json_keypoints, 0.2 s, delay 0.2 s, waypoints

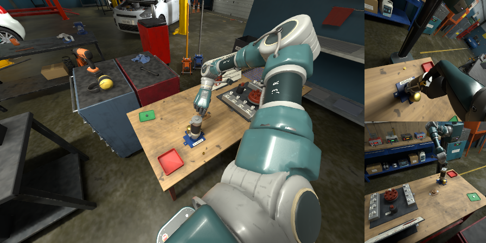R 407 -426 1062, 1 1 -100, -54 84 0, 1, tips 14 35 124, 16 59 126, 6 45 63, -10 43 55, -22 42 51. Base. Head -38 50. Camera 115 -53 1552, 50 -39 -77, -62 -79 0
{"arm": {"points": [405.8, -426.8, 1182.0, 412.3, -434.8, 1062.0, 400.8, -416.9, 1062.0], "thumb": [14.1, 35.5, 123.9], "index": [15.6, 58.5, 126.0], "middle": [6.2, 45.1, 62.9], "ring": [-10.0, 43.3, 55.5], "little": [-21.8, 41.9, 50.7]}, "base": [0.0, 0.0, 0.000], "head": [-0.664, 0.874]}

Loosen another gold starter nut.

{"arm": {"points": [408.3, -425.8, 1182.0, 417.2, -425.8, 1061.9, 396.8, -424.0, 1062.2], "thumb": [16.5, 45.3, 119.9], "index": [17.9, 44.0, 120.9], "middle": [6.2, 45.0, 62.7], "ring": [-10.1, 43.6, 55.2], "little": [-21.2, 41.2, 50.9]}, "base": [0.0, 0.1, -0.001], "head": [-0.661, 0.873]}
